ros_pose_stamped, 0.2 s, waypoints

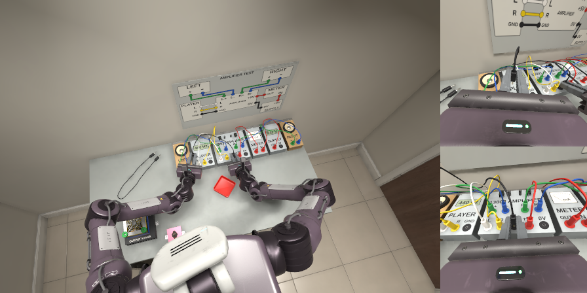R 571 -258 874, 89 0 -45, 0 -100 0, 11. L 589 -50 966, 89 -36 -28, -38 -93 0, 11. Base. Camera 69 -29 2067, 43 -13 -89, -28 -96 0
right_pose: {position: {x: 0.5714, y: -0.2580, z: 0.8745}, orientation: {x: 0.852, y: 0.000, z: 0.523, w: 0.001}}
right_gripper: {position: 0.0108}
left_pose: {position: {x: 0.5892, y: -0.0499, z: 0.9658}, orientation: {x: 0.786, y: -0.153, z: 0.587, w: 0.114}}
left_gripper: {position: 0.0108}
base: {forward: 0.0000, left: 0.0000, turn_left: 0.000}

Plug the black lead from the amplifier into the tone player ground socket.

right_pose: {position: {x: 0.5714, y: -0.2586, z: 0.8710}, orientation: {x: 0.853, y: 0.001, z: 0.522, w: 0.002}}
right_gripper: {position: 0.0000}
left_pose: {position: {x: 0.5896, y: -0.0500, z: 0.9654}, orientation: {x: 0.787, y: -0.153, z: 0.587, w: 0.114}}
left_gripper: {position: 0.0000}
base: {forward: -0.0001, left: -0.0001, turn_left: 0.000}
